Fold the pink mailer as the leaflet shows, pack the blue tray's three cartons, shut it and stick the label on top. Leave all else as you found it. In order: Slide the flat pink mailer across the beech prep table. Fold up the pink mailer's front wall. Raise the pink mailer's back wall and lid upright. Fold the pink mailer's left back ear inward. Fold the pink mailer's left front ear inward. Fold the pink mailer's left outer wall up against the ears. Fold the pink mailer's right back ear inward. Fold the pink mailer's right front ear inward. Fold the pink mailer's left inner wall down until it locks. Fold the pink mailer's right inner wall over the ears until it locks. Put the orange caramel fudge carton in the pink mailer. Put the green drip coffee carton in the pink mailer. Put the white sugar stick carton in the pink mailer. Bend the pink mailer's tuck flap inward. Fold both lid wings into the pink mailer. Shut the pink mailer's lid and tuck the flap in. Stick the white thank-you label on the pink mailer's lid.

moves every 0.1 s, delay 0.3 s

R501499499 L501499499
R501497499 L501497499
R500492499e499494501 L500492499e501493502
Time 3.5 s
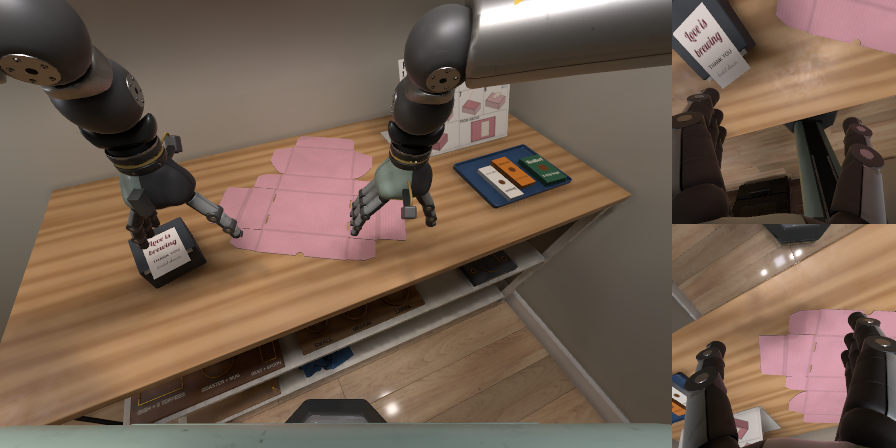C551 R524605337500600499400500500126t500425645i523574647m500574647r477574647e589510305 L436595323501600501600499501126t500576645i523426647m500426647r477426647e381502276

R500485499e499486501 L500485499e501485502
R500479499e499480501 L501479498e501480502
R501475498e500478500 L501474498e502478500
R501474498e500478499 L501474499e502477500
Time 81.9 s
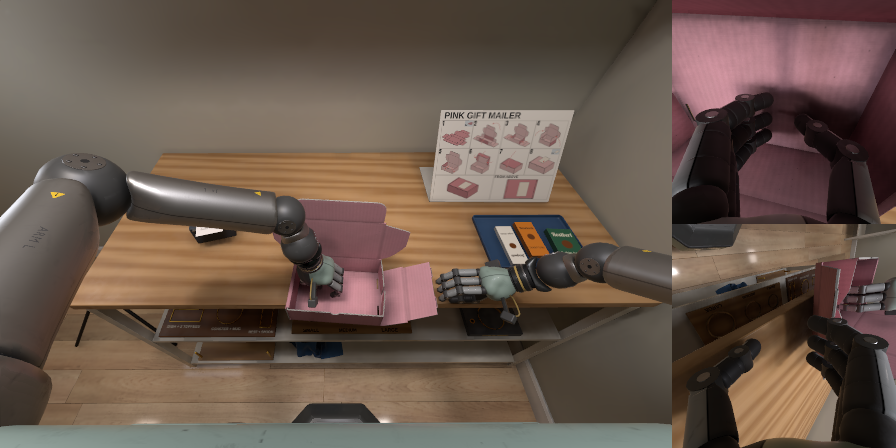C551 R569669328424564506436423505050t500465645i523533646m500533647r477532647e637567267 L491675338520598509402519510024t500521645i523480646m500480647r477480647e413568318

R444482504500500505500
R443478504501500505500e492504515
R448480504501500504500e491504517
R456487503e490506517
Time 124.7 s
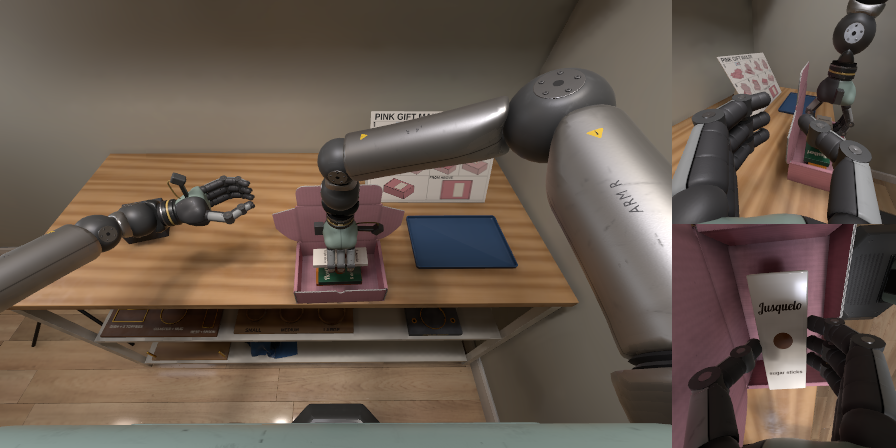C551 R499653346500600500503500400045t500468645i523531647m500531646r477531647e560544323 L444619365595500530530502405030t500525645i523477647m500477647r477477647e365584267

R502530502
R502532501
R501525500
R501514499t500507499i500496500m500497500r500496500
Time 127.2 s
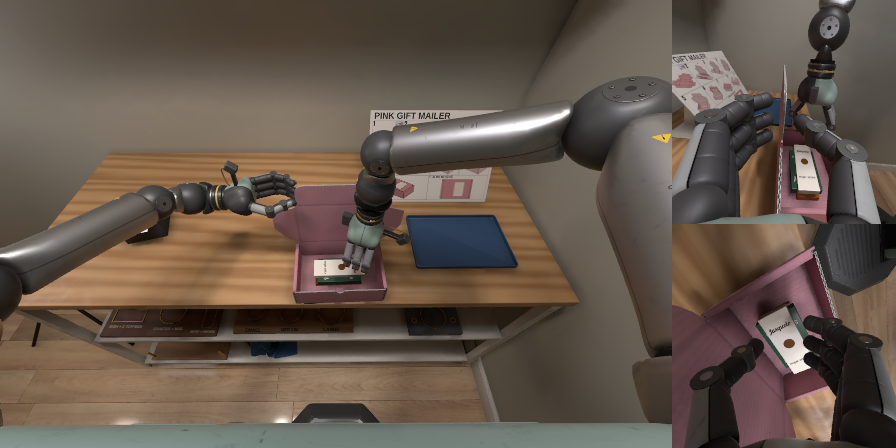C551 R514651345493600495459493409040t500470645i523528647m500527647r477528647e577546321 L472618366600499504504499400023t500521645i523480646m500480646r477481646e378587287

R537489502496530504500t500501500i500500501m500500501r500500501 Li500505500
R536489501496530504500t500505499i500498500m500498500r500498500 Lt500495500i500505500m500504500r500504500
R535489501496530504500t500501500 Lt500495500i500505500m500504500r500504500
R536489501496530504500t500502499 Lt500495500i500505500m500504500r500504500
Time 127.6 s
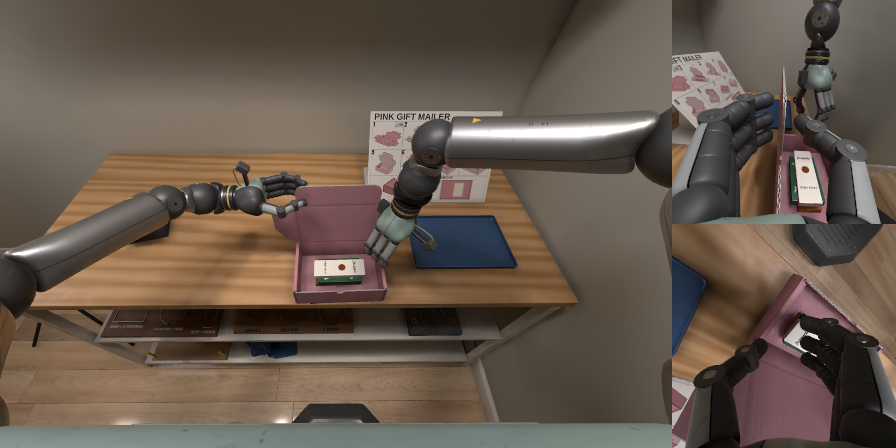C551 R529646346485599494424485436033t500473645i523525647m500525647r477525647e596546314 L477619367600499503503499400020t500519645i523482647m500482646r477482646e380588289

R534490501496528504500t500505499i500496499m500496499r500496499 Lt500495500i500506500m500504500r500505500
R528492501496522503500t500500501i500499500m500499500r500499500 Lt500495500i500506500m500504500r500505500
R519494501498516502500t500499501 Lt500495500i500506500m500504500r500505500
R509496500499509501500 Lt500495500i500506499m500504500r500505500
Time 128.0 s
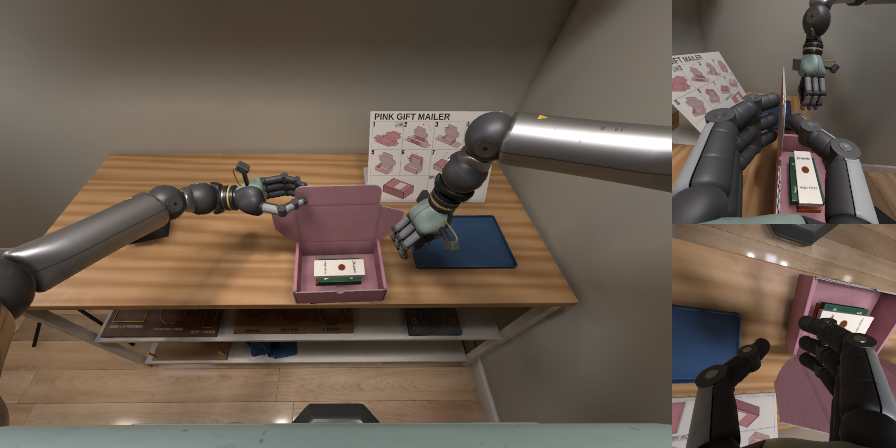C551 R545641347477597497406477477030t500476644i523524647m500524647r477524647e612548304 L476618367600499504504499400010t500513645i523487647m500487646r477487646e380588289

Lt500501500i500501499m500504500r500505500
Lt500501500m500504500r500501500
Lt500498499i500502499m500502500
L500499498502500500500t500493497i500503499r500502499
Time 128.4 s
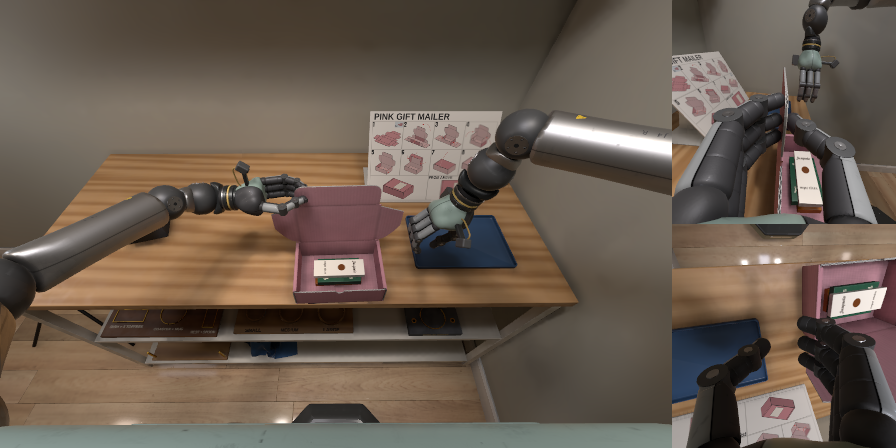C551 R552639348474597499404474497029t500476645i523523647m500523647r477523647e620549297 L476618367600499504504499400001t500510645i523492647m500491646r477492647e380588289

R501498501498502501500 L500500495513500501500t500488495i500506498m500503498r500505498
R501496503496506502500 L500500491526500501500t500484493i500509497m500506497r500508497
R500495506493511504500 L500501490532500501500t500484492i500510496m500507496r500508496
R500493507491515505500 L500502491532500501500t500484492i500511495r500506497
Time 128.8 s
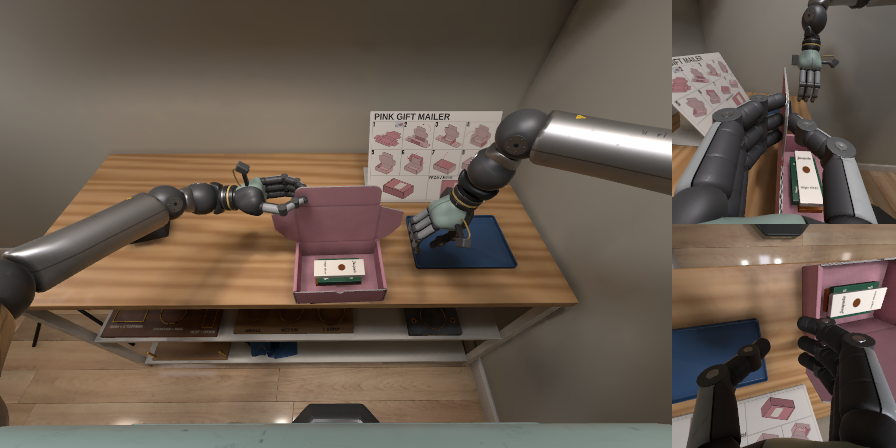C551 R552639348474597499404474497029t500476645i523523647m500523647r477523647e620549297 L476618367600499504504502400000t500510645i523493647m500492647r477492647e380588289

R500492509489517505500e495500507 L500504491533500501500i500513494m500506497r500504498
R501492509488518506500e494499507 L500506492533500501500r500502499
R501492510488519506500 L500507492533500501500i500517493r500501500
R501493510488519506500 L500509493533500502500
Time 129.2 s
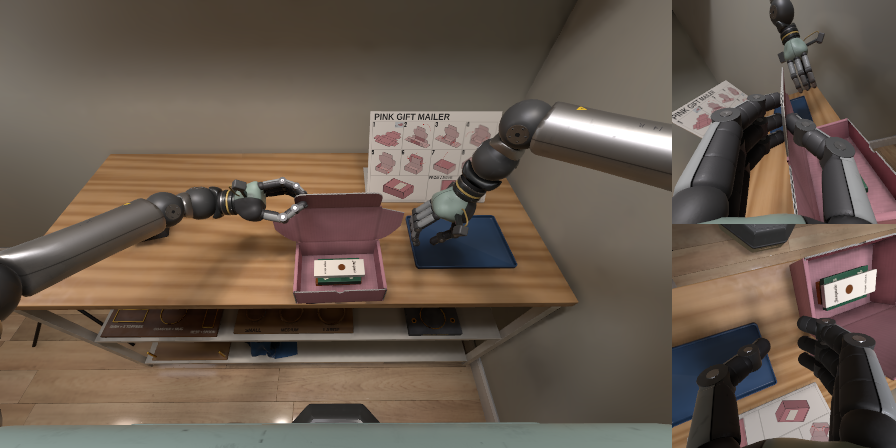C551 R552637351467594493407469518029t500476645i523523647m500523647r477523647e619550298 L477619363600500504503547412000t500509645i523489648m500493646r477497645e377586287

R500493509488518506500 L500510494533500502500
R500491509489518506500 L499509495533500501500
R501491509489518506500 L499510496533500501500
R501492509488519507500 L500510497534500501500
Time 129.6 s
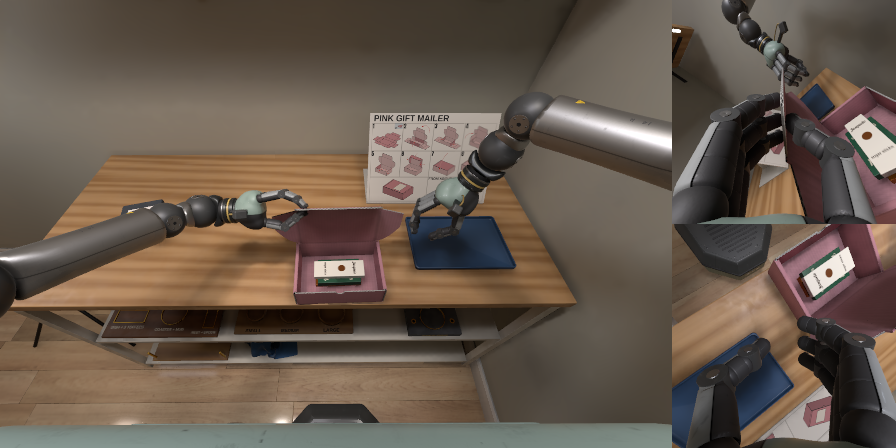C551 R552635356456589486419468549029t500476645i523523647m500523647r477523647e617551300 L477623360600500503502583444000t500508645i523490647m500492646r477495646e376585287

R500492509488519507500 L499510498534500502500
R500492509489518506500 L499509499533500501500
R501492509489518506500 L499509501533500501500
R501492508488519506500 L500508501530500501500t500489495i500512495m500505498
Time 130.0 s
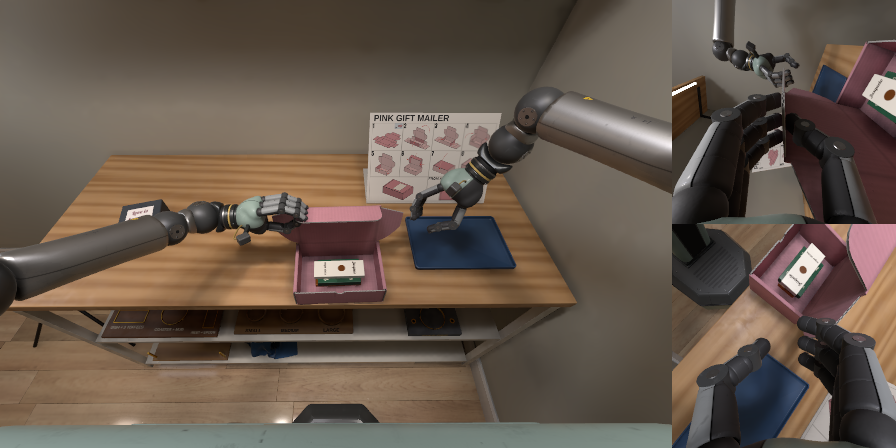C551 R552631360444581485439472574029t500476645i523523647m500523647r477523647e616554301 L477626359600499503501599490000t500508645i523491647m500492646r477495646e377585288

R500492508488519506500 Lt500496499i500504499m500502500r500501500
R500492508489518506500 L500499499500500500500t500501500i500499500m500499500r500499500
R499492508489518507500 L499497498491500500500
R498494507489517506500 L498496498487500500500t500501499i500500499m500499499e498499501
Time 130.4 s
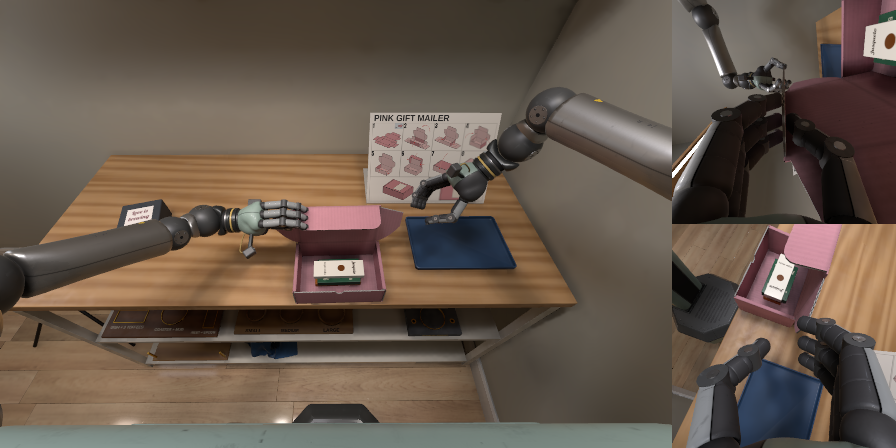C551 R552628364434574488464483592029t500476645i523523647m500523647r477523647e616557300 L477630359600500503499594533000t500509645i523491647m500492646r477495646e378585289

R492501505491514505500e502511497 L497496498485500500500i500501499r500499499e497498500
R486507503494509503500 L495495498483500500500t500503500i500499499m500498500r500497500e497500498
R485509501498505502500 L488494499480500499500t500507500i500496499m500494500r500492500e495499494
R486509499500502501500 L482494499477500499500t500510500i500493498m500489499r500489500
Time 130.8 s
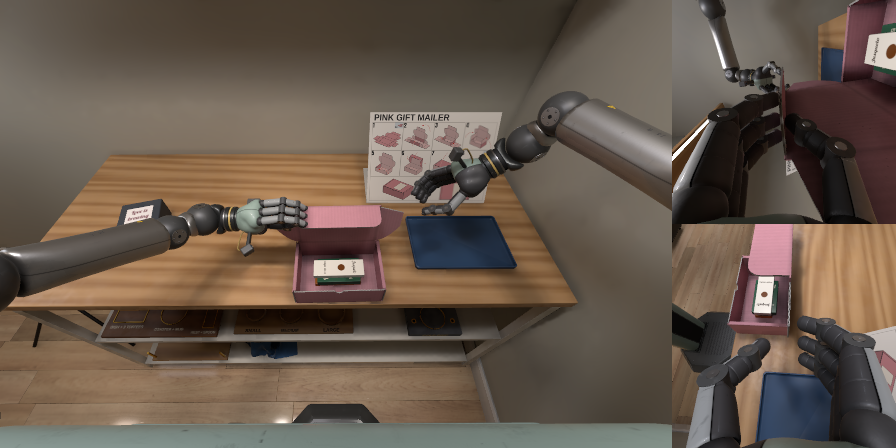C551 R551624368425566494490497599029t500476645i523523647m500523647r477523647e618561298 L476628359600500503500598520003t500510645i523487648m500490646r477493646e377583289

R492505498 L479493499478500499500t500512500i500491498m500488500r500487500
L479493499480500500500i500492498m500492500
L476493500476498501500i500496500m500497501r500494501
L472493501471497503500i500500501
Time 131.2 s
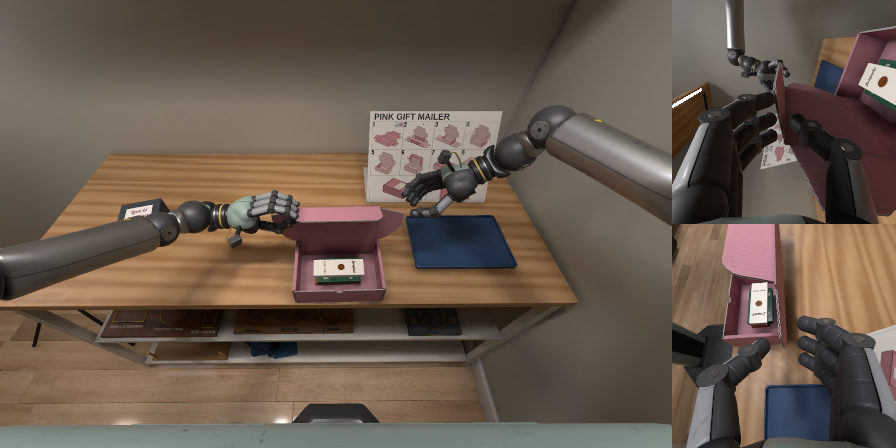C551 R545628369423564497497501600029t500476645i523523647m500523647r477523647e618565297 L471625359600500503501599489017t500517645i523480647m500482646r477485646e375582287

L476495502470494508500i500502501
L483496504472491512500
L487496504472490515500
L488497504472491515500
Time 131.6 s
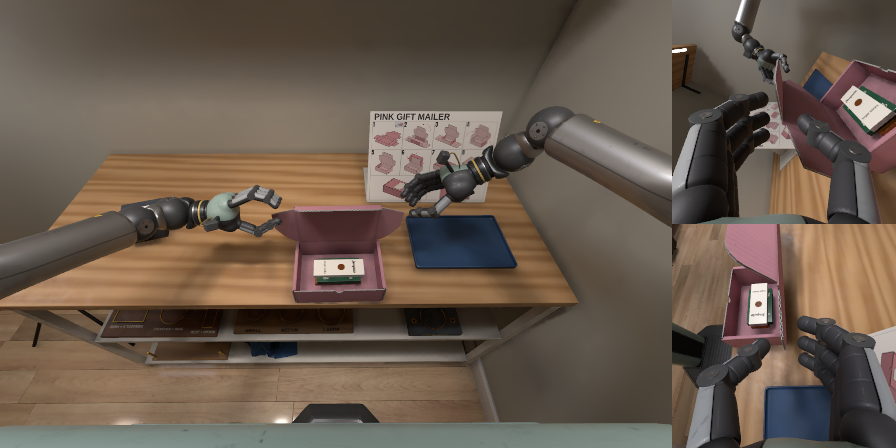C551 R545628369423564497497501600029t500476645i523523647m500523647r477523647e618565297 L460623359600505506499588452030t500524645i523475647m500477647r477477647e370580281

L488498505472491515500e498477506
L488498506472490515500
L488497506472490516500
L490498505472491515500
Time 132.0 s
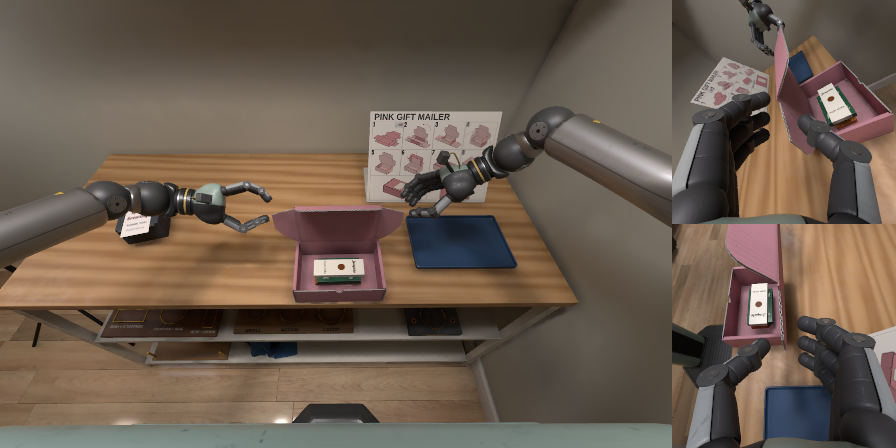C551 R545628369423564497497501600029t500476645i523523647m500523647r477523647e618565298 L454623362595529513493559419030t500524645i523477647m500477647r477477647e365571278

L493500505474491514500
L497503505477492513500
L506508503484495509500
L513512501492498505500
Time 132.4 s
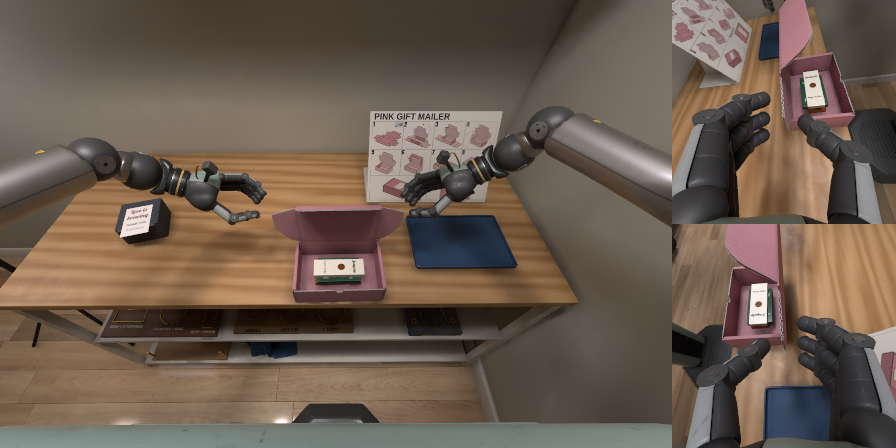C551 R545628369423564497497501600029t500476645i523523647m500523647r477523647e618565298 L449623365584554509498519402030t500524645i523477647m500477647r477477647e367562283

L510509499
R499499498
L500500498
hold
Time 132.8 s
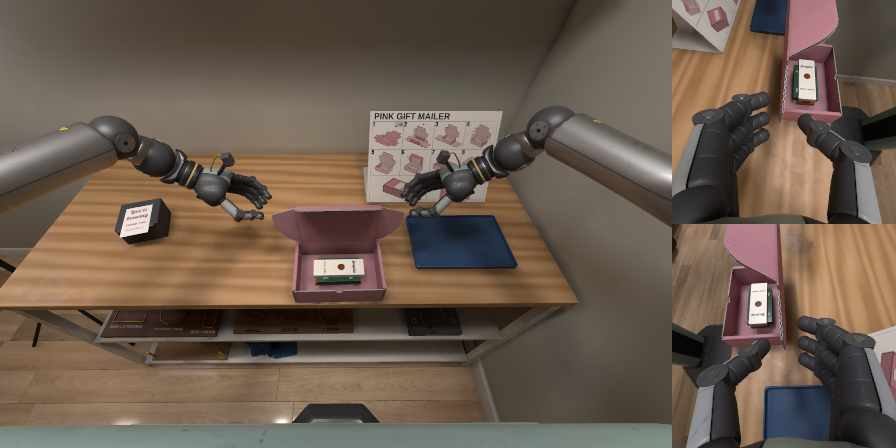C551 R545628369423564497497501600029t500476645i523523647m500523647r477523647e618565297 L451627366577564502503499400030t500524645i523477647m500477647r477477647e372560291

R499500499t500502500i500498500m500498500r500498500 L501500499t500499500i500502500m500502500r500502500
R496503498t500501500i500499500m500499500r500499500 L505503499501500500500i500501500m500501500r500501500
R491508497501500500500t500505498i500497499m500497499r500497499 L510507499t500495499i500503499m500503499r500503499
R484513496502501500500t500501500i500499500m500499500r500499500 L517513498502500500500t500499500i500502500m500502500r500502500
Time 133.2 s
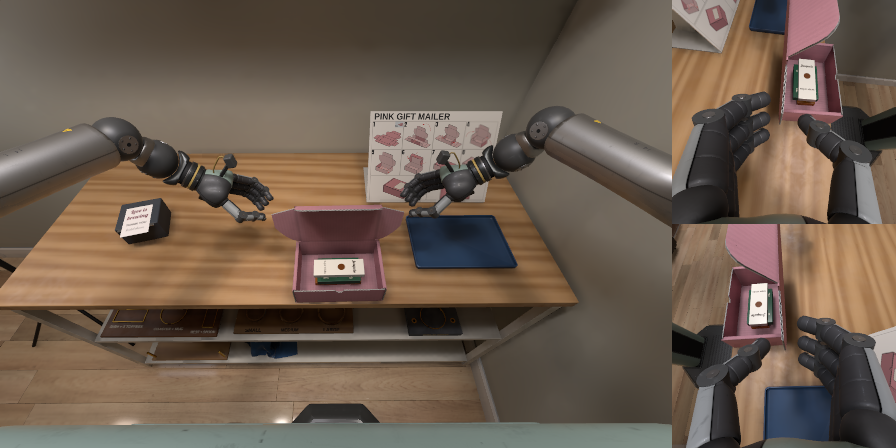C551 R545628369423564497497501600029t500476645i523523647m500523647r477523647e618565297 L451628366577564502503499400030t500524645i523477647m500477647r477477647e373561292

R480515495503501500500t500502500i500499500m500499500r500499500 L521515498503501500500t500499500i500501500m500501500r500501500e508506508
R483513495t500507498i500496499m500497499r500497499 L518514498t500494498i500504499m500504499r500504499e509506508
R488509497t500500501i500499500m500499500r500499500 L513509499502500500500t500500501i500501500m500501500r500501500
R493505498501500500500t500502500i500496500m500496500r500496500 L506505499t500497500i500504500m500504500r500504500
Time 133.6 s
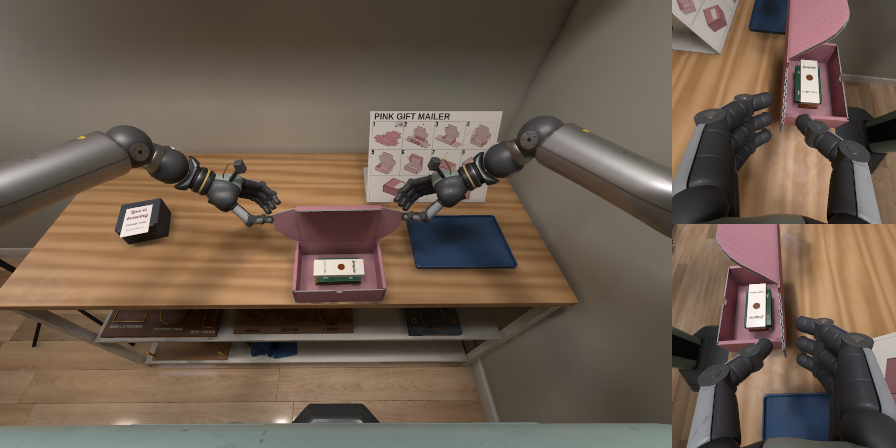C551 R540633368423564499497499600024t500478644i523521646m500521646r477521646e618568297 L457632366577564503503501400025t500522644i523479646m500480647r477479647e374563292

Rt500502501i500496501m500497501 Lt500497501i500504501m500504501r500504501
Rt500504500m500496500r500496500 Lm500504500r500504500
Rt500504500i500495500m500496500r500496500 L500499498t500496500i500505500m500505500r500505500
Rt500504500i500494500m500495500r500496500 Lt500495500i500506500m500505500r500505500
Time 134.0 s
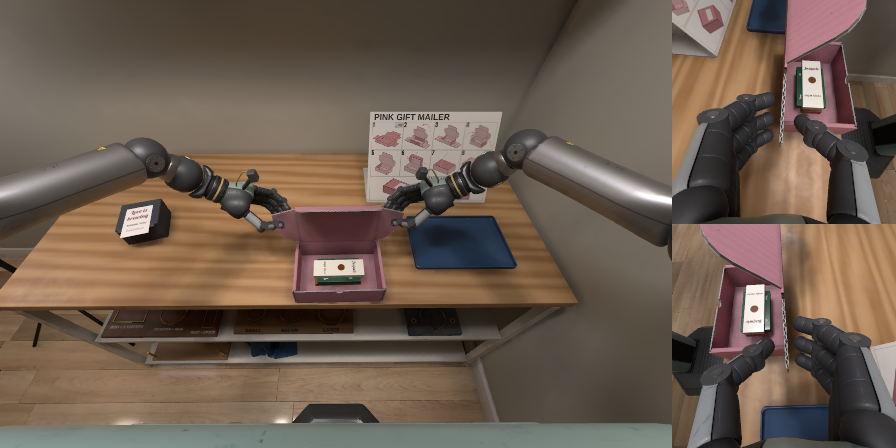C551 R535637367423564500497497600019t500481644i523518646m500518646r477518646e617571297 L461636366577564504502503400020t500520645i523482646m500482646r477482646e376566294

Rt500504500m500496500r500496500 Li500506500m500505500r500505500
Rt500504500i500495500m500495500r500496500 Lt500496500i500506500m500505500r500505500
Rt500504500i500494499m500495500r500496500 Lt500496500i500506500m500505500r500505500
Rt500504500i500494499m500495500r500496500 Lt500495501i500506500m500506500r500505500
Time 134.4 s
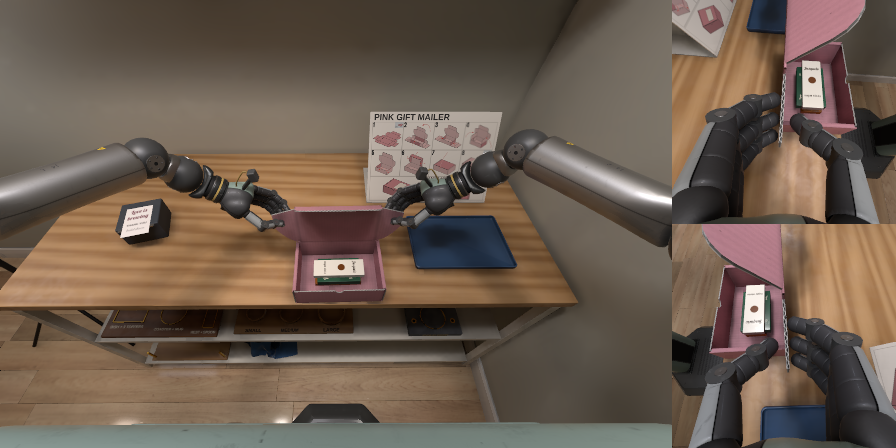C551 R535637367423564500497497600010t500485645i523512647m500513647r477514646e617571297 L461636366577564504503503400010t500515645i523488647m500488647r477488647e376566294

Rt500504500i500495500m500495500r500496500 Lt500496501r500505500
Rt500499500i500501500m500496500r500496500 Lt500498499i500503499m500502499r500502499
Ri500501500m500499500r500496500 Lt500492495i500505497m500504497r500504497
Rt500506497i500496498m500497498r500499499 Lt500486492i500508496m500507496r500507496
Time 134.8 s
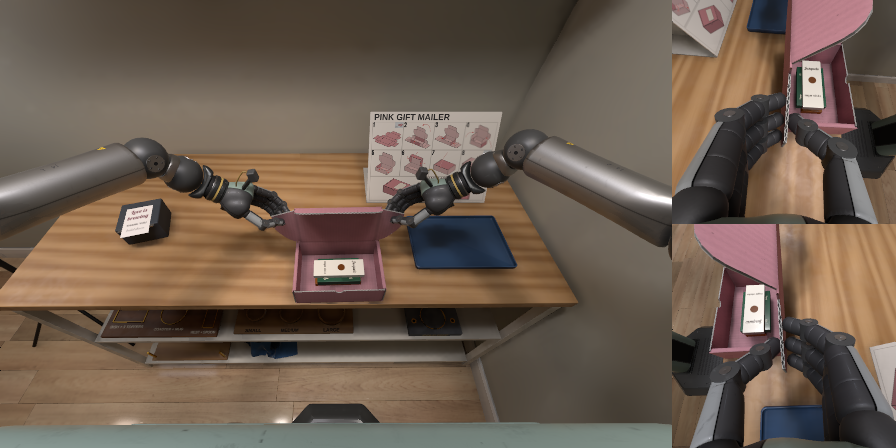C551 R535637367423564500497497600001t500489645i523507647m500508647r477509646e617571297 L461636366577564504503503400000t500511646i523493648m500493647r477493647e376566294

Rt500513495i500492497m500495497r500497498 Lt500485492i500508496
Rt500517492i500490496m500493496r500495497 Lt500485493i500509496m500508497r500508497
R500499498500503500500m500492497r500494497 L500499498500498500500
R500500492501514500500t500514493 L500500493500487500500
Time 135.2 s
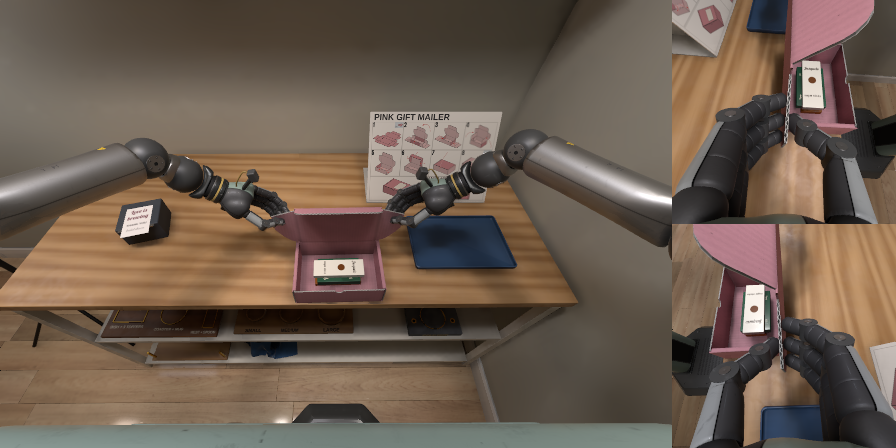C551 R535637367423564500497497600000t500489645i523506646m500506646r477507646e617571297 L461636366577564504503503400000t500510644i523494647m500494646r477494646e376566294

R499501486502526501500r500493497 L502500486501475500500
R497501479503532502500i500492497 L504501479503468499500
R495501478505532503500 L506502479506467498500e477509462
R492502480507532504500e519507462 L508503481507467497500i500506498r500510496
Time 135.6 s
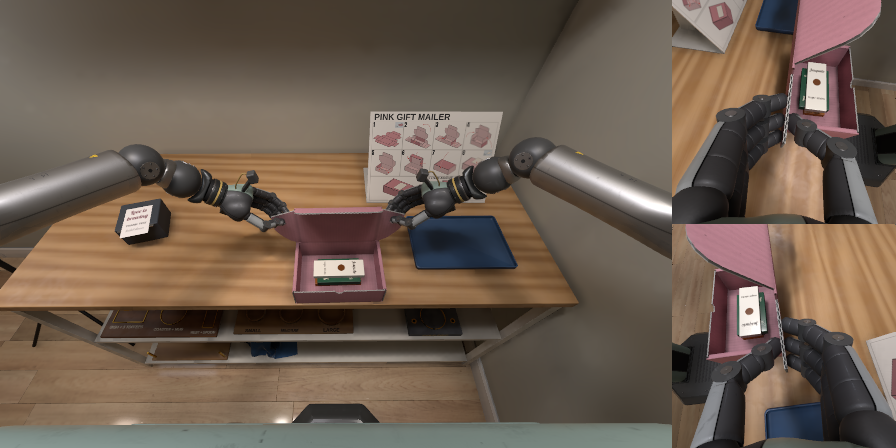C551 R535637366424564511511496599000t500491644i523505646m500506646r477507646e621573292 L462636364576564514516503401000t500510644i523495646m500494646r477493647e373567290

R490503481508533505500i500494498r500490496 L511504481508467495500
R487504480508533506500 L513504481509468494500i500506497r500511495
R486505480508531507500 L515505482508469494500
R487505484506526507500i500491496m500491496 L514504485507473494500i500509496
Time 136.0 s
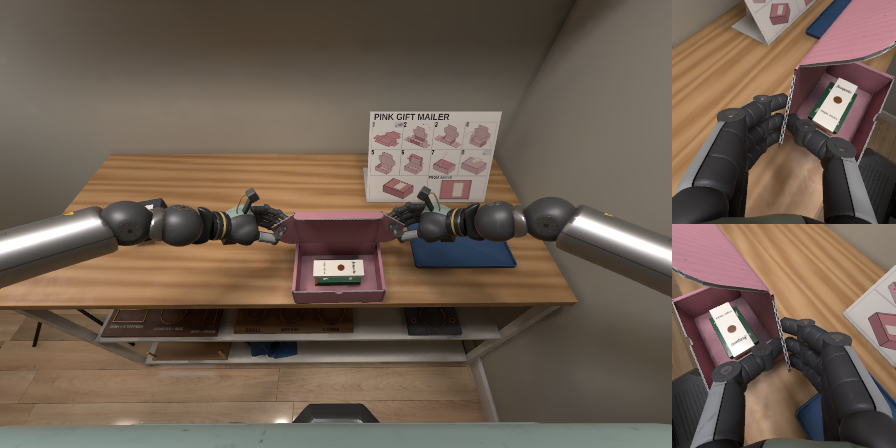C551 R534637360437559550556490582000t500491644i523505646m500507647r477509646e633577274 L463637358561559553560510421000t500509644i523496647m500494647r477492647e363571275

R488504488505521506500 L512504489506479495500e521550499
R489504490505519505500i500489495r500493498e475551491 L511503492505482495500i500511495r500508497e528558495
R489504490505518505500e464563485 L510503491505482495500e539566492
R489505491505518505500e452569480 L510504492506481495500e552571489
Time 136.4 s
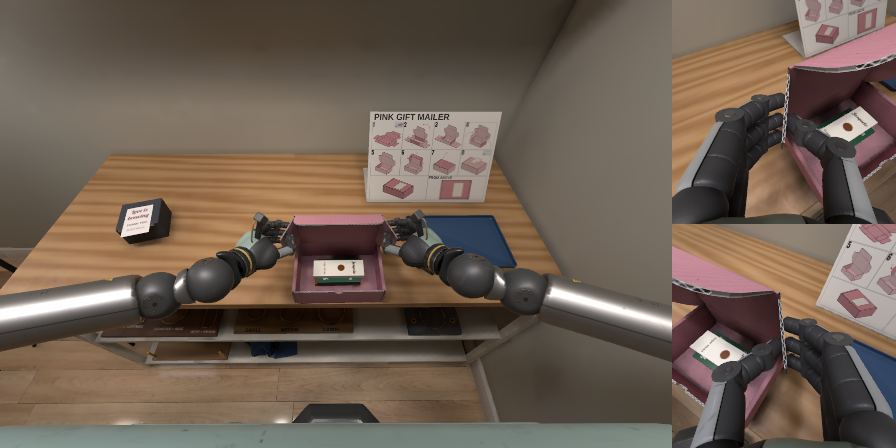C551 R531639354459548578585489551000t500491644i523507647m500507647r477507646e632587266 L467638353536548580588511454000t500509644i523493647m500494647r477494646e365583271

R489505492505519506500e441568478 L510504493506481494500e563571483
R489506492506520507500t500513494i500487494r500495498e432562480 L511505492507480494500e571567475
R487507491508522507500e422556476 L512506492508477493500e580561467
R487508491508522507500e422546469 L511507492509477493500e579548461
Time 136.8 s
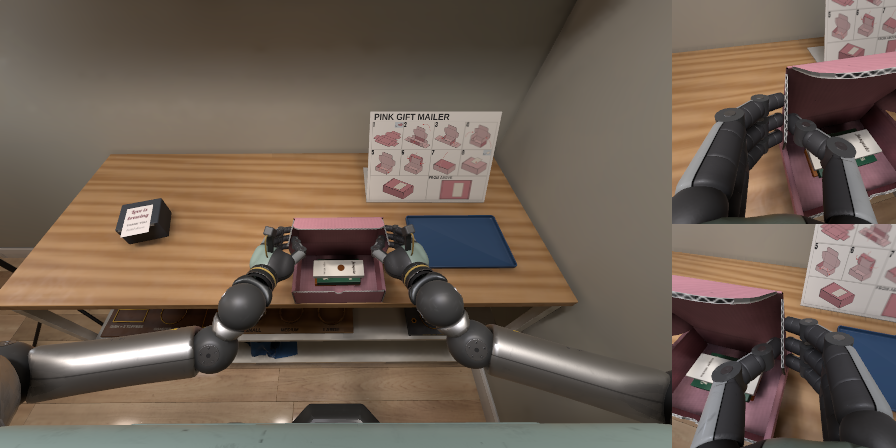C551 R528640351479540589597494525000t500491644i523508648m500507647r477506646e619610260 L470640350517540590598506479000t500509644i523493648m500494647r477494646e380609268

R490509491509518507500e435531468 L509508492509481494500e563532462
R493510491511512504500e460517471 L506509491511488496500e538518467
R496513490514504501500e486506473 L502512490514496499500e511507471
R498515490516498499500e505499478 L500514490516502501500e494501474
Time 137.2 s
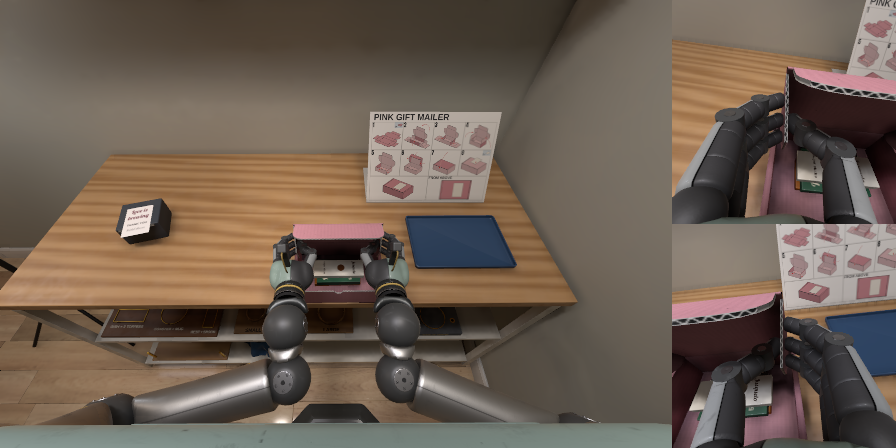C551 R525642348504530595600504494000t500491644i523507647m500507647r477506646e590633250 L473642347491530595599496510000t500509644i523493647m500494647r477494646e410633255

R500516490517496498500 L500515489517504502500e492500477
R500517490517496497500 L500516489517504503500e497501479
R500517492517496497500e499500489 L500516491517504504500e502501482
R500517493516495497500e493502488 L500516492517504504500e507501485
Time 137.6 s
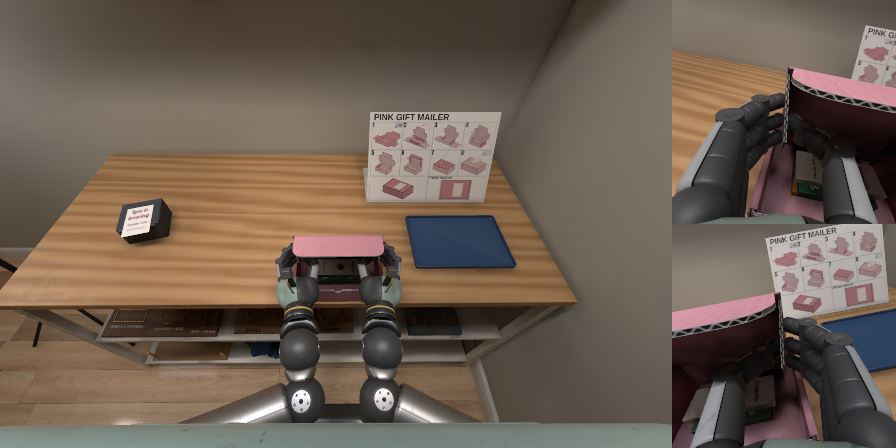C551 R525647344509510599599508490000t500491644i523506647m500506646r477506646e582637239 L473647343487510599599492514000t500509644i523494647m500494647r477494646e418638243

R500517493515496496500 L500516493516504504500e511502487
R499513495512497497500 L501512494512504503500e511502490
R498506497506498498500 L502506497
R498502499 Lm500509496r500507498
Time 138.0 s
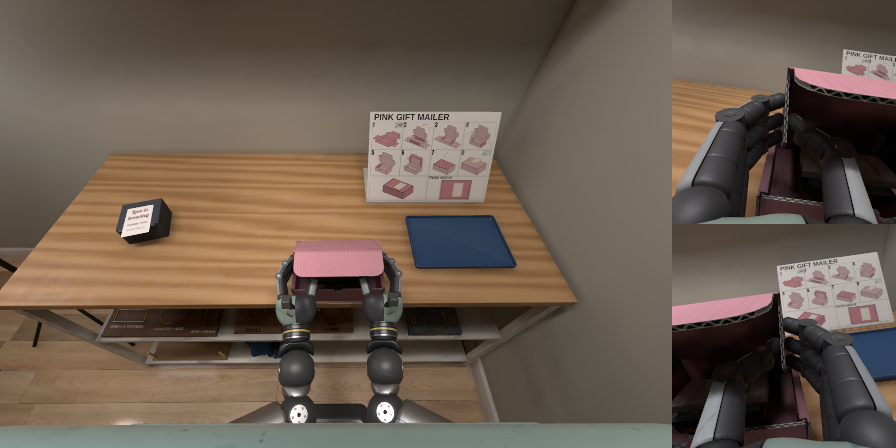C551 R526654341503485599600505498000t500491644i523506647m500506646r477507646e582637234 L472653340492485599600496507000t500509644i523494647m500494647r477494646e419638235

hold
L502499499
hold
R497500498t500506497i500494497m500496498r500497499
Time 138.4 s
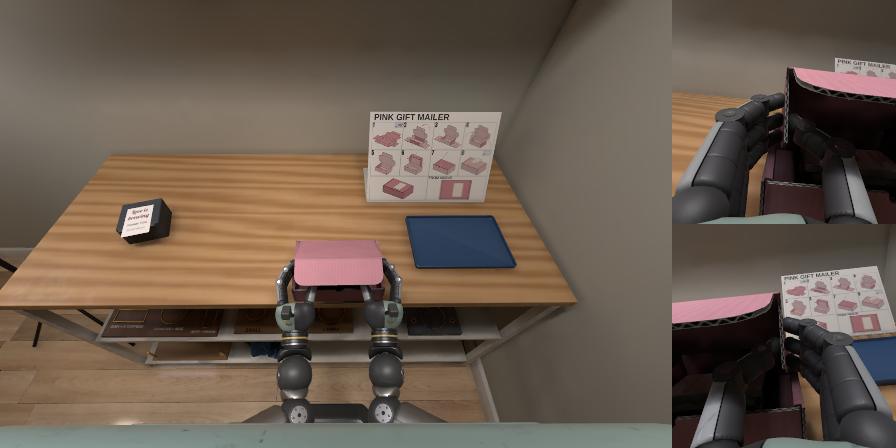C551 R526656340501478597600503500000t500491644i523506647m500506646r477507646e580637234 L472656339495478597600497505000t500509644i523493647m500494647r477494647e421639232

R496500495500501500500t500499500i500499500m500499500r500499500
R495500494i500501500m500501500r500501500
R496500495e495501494
R497501494t500499499i500500499m500501499r500501499e496501491
R498501492t500499500m500500499r500501499e496500489
R498501489t500495500i500503499m500504499r500505500e497500489
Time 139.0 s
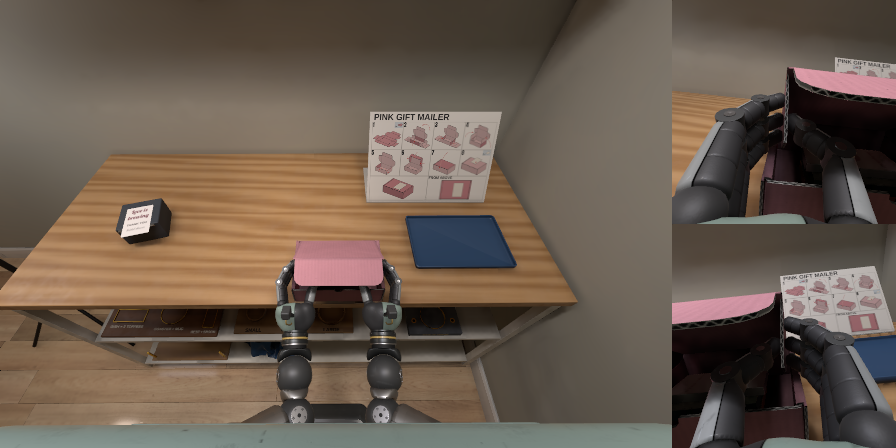C551 R526656339502478597600503498001t500489644i523509648m500508647r477507646e579638233 L472656339495478597600497505000t500509644i523493647m500494647r477494647e421639232

R498503484t500491500i500509498m500509499r500510500
R502503480499498500500t500488501i500511498m500513499r500514500
R510502477497494500500t500489501i500514498m500514499r500514500
R525498482493489499500t500497500i500502500m500504500r500504500
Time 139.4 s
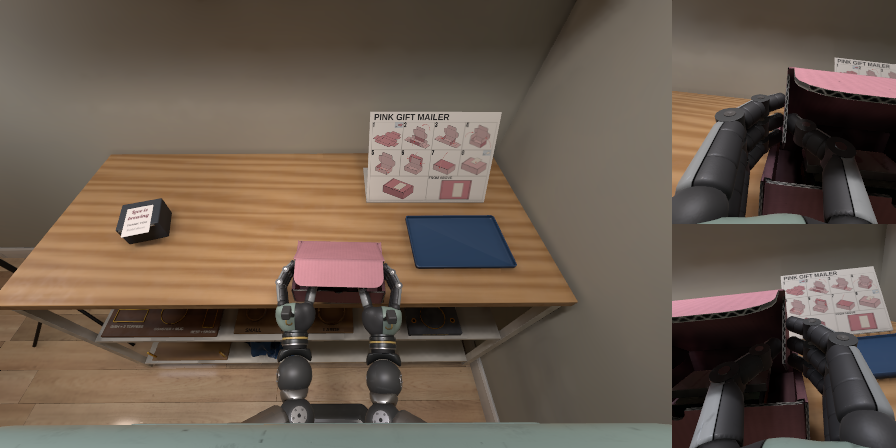C551 R525657336502478597600503498005t500488644i523511648m500511647r477511646e578638229 L472656339495478597600497505000t500509644i523494647m500494647r477494647e421639232

R540492492488483498500t500497500i500501501m500501501e579461487
R548486502486478498500t500495500i500502501m500501501r500501500e588445489
R547482507485475498500t500491500i500507500m500505500r500505500e585432499
R537478515483473498500t500489500i500509500m500508500r500509500e577425516
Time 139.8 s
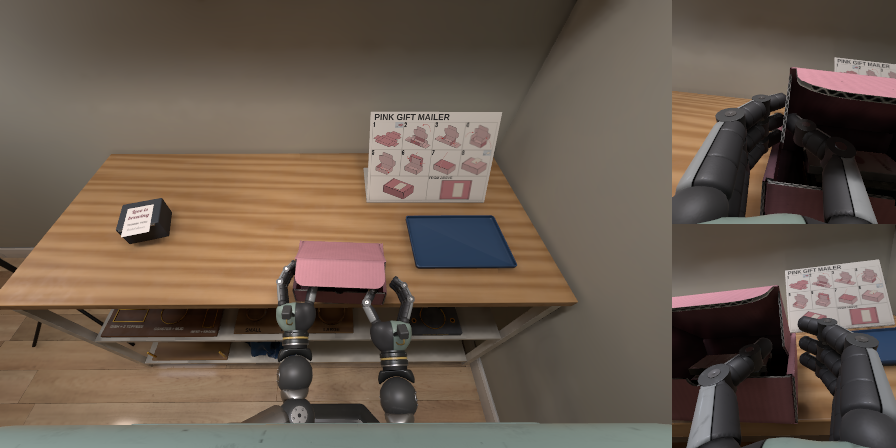C551 R530657328494483598600502507029t500477645i523523646m500524646r477525646e590633224 L473656339495478597600497504000t500509644i523494647m500494647r477494647e422639232

R515474527482473498500t500488500i500511500m500510500r500510500e560429539
R499472537483474498500t500488500i500511500m500511500r500511500e541442551
R492472541484476497500t500488500i500512500m500512500r500511500e524457549
R489474540485477497500t500488500i500512500m500512500r500512500
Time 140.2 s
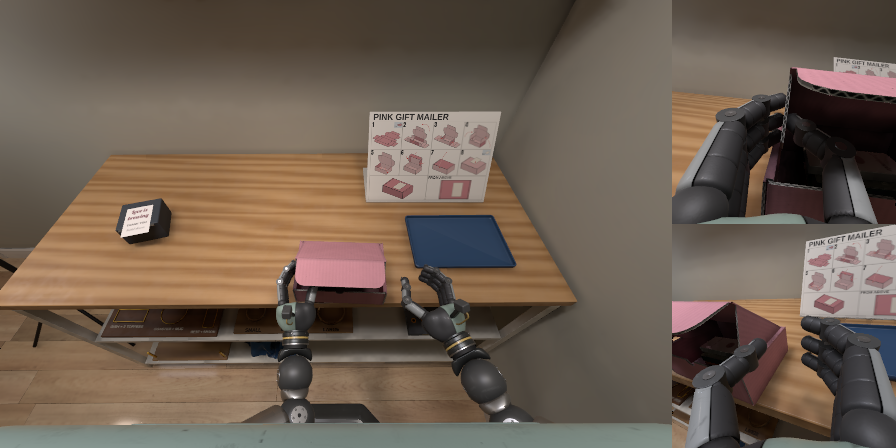C551 R547651331459506591591505541040t500470645i523528646m500528646r477528646e625606224 L472655339495478597600497504000t500509644i523494647m500494647r477494647e421639233

R487477536486478497500t500487500i500512500m500512500r500512500
R486481533486479498500t500487500i500512500m500512500r500512500 Lm500508496r500508496
R479488529485478498500t500487500i500511500m500512500r500512500
R467500522484476497500t500490500i500509500m500509500r500509500
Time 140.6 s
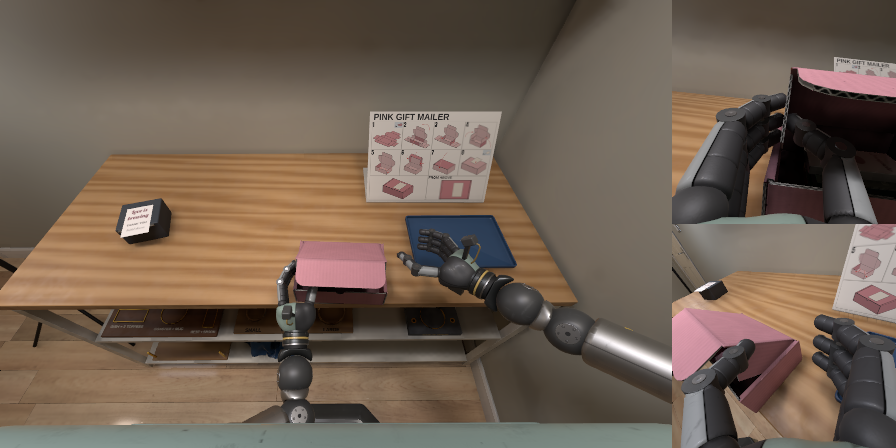C551 R544640347430527566571516568066t500457645i523542647m500541647r477541646e636588244 L473656338495478597600497504000t500509644i523495647m500494647r477493647e421639232

R457510515483475497500t500494500r500506500
R452516511483475497500
R453517509484476497500e443491580
R459515507486479497500m500501500e443478572
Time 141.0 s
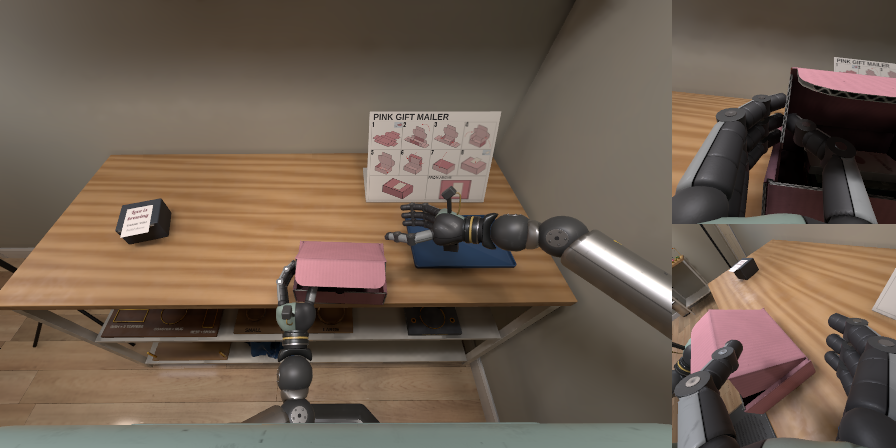C551 R535636359415540533547531583095t500443645i523555647m500555647r477555647e628594267 L472656339495478597600497505000t500509644i523495647m500494646r477493647e421639232

R465513507488482497500e440470564
R469512506490484498500e432468557
R473512505492487498500e427472545
R477512503494490498500e427479532
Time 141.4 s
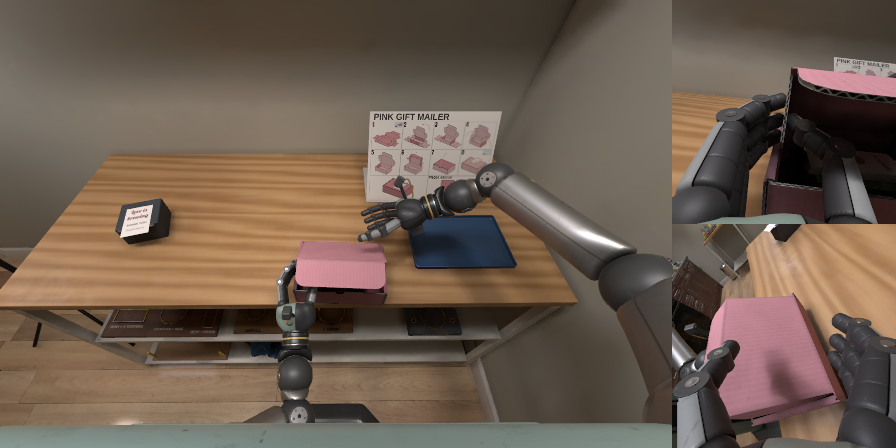C551 R516643362411545492518551584099t500441645i523558647m500557647r477558647e605591298 L473656338495478597600497504000t500509644i523495647m500494646r477493647e421639231

R478512502495492498500e431487520
R480513499498495498500e452498509
R482516494
R487515491501500500500
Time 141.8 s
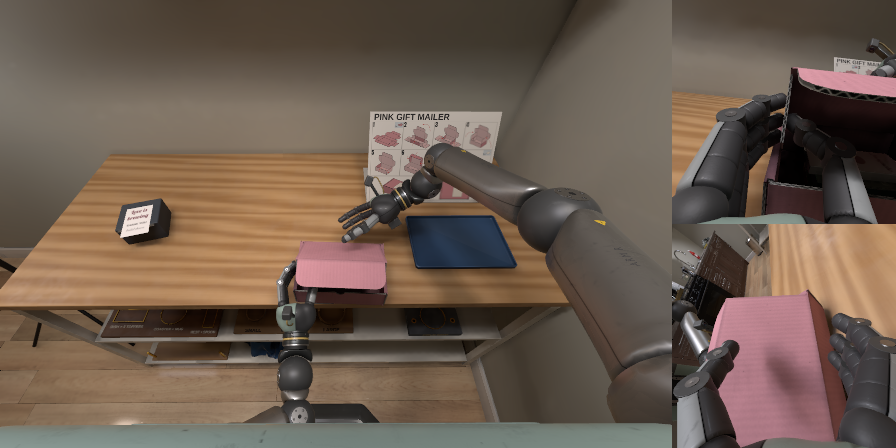C551 R503649363416544468502561579099t500441645i523558647m500558647r477558647e576580317 L473656338495478597600497504000t500509644i523495647m500494646r477493647e421639231

R492510493503500500500
R496505495
hold
hold
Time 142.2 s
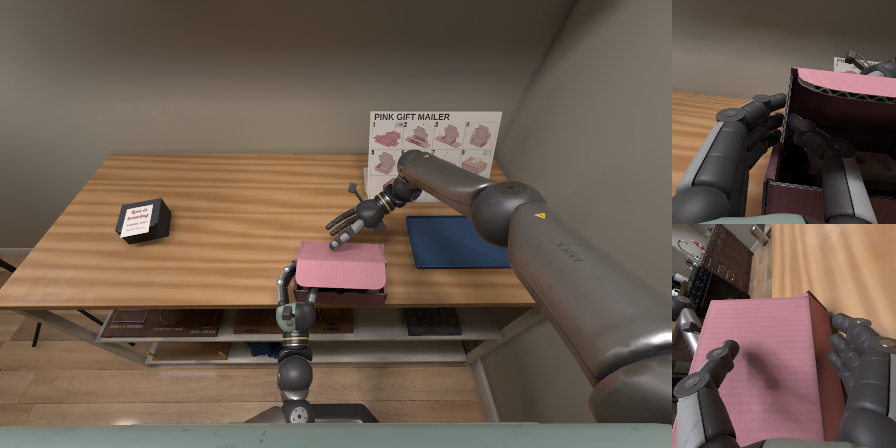C551 R496655362418544463499562578099t500441645i523558647m500558647r477558647e563581319 L473656338495478597600497504000t500509644i523495647m500494646r477493647e421639231

R497503492500504500500 L500499499501504500500t500489494i500508496m500506497r500507497
R499501491502507500500 L501499499501508500500t500496498i500503499m500502499r500503499
R503499494 L501498498t500501500i500499500m500500501r500500499
Rt500501500 L502497498m500499500r500499500
